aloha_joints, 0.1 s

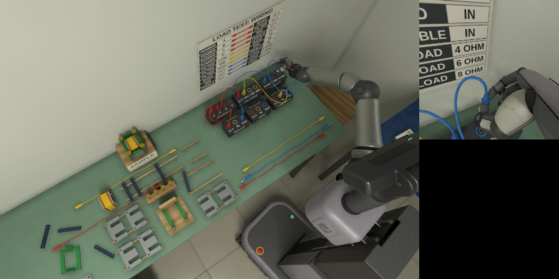R joints 118 48 17 73 37 14 -18, 655 -415 150, 59 33 -73, 49 -87 0, 2, tips 15 28 90, 15 48 92, 5 37 53, -9 37 47. Torso joints 797. Base. Camera 224 442 1329, 28 -28 -92, -68 -73 1
[2.064, 0.832, 0.293, 1.274, 0.640, 0.240, -0.320, 0.02, 0.015, 0.028, 0.090, 0.015, 0.048, 0.092, 0.005, 0.037, 0.053, -0.009, 0.037, 0.047, 0.797, 0.000, 0.000, 0.000]

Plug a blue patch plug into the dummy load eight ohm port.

[1.913, 0.870, 0.443, 1.211, 0.527, 0.263, -0.259, 0.00, 0.017, 0.045, 0.080, 0.019, 0.032, 0.080, 0.005, 0.038, 0.053, -0.009, 0.037, 0.047, 0.797, 0.000, 0.000, 0.000]
